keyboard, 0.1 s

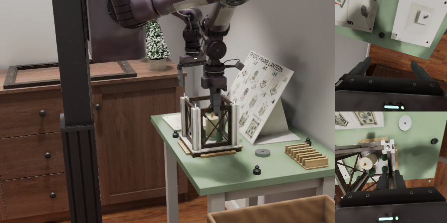R 144 517 1598, 0 100 0, 24 0 -97, 22. L 92 545 2084, 0 100 0, -90 0 -43, 110. Base. Camera 682, -1 31 95, 100 4 0

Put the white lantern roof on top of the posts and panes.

R> r11 w1 L> a4 f1 s16 e1 x40
